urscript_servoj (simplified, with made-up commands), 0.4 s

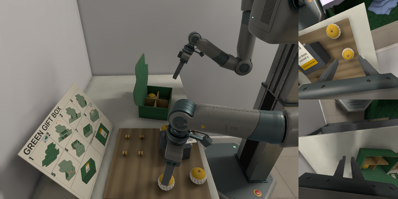R joints -6 -8 5 130 0 -101 7, 459 -210 116, 39 8 -92, 21 96 17, 22. L joints 29 56 -40 90 59 -77 9, 575 482 103, 13 -3 -99, 21 98 0, 80. Torso joints 927. Base. Camera 635 897 689, 0 -83 -56, -100 1 -1
right: servoj([-0.1024, -0.1450, 0.0841, 2.2694, -0.0081, -1.7561, 0.1211])
right: rq_move(211)
left: servoj([0.5037, 0.9744, -0.6926, 1.5738, 1.0320, -1.3440, 0.1593])
left: rq_move(96)
set_torso([0.927])
set_base([0.000, 0.000, 0.0000])

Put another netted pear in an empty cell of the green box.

left: servoj([0.4963, 0.9629, -0.6975, 1.5556, 1.0235, -1.3280, 0.1522])
left: rq_move(102)
set_base([0.000, 0.000, -0.0001])
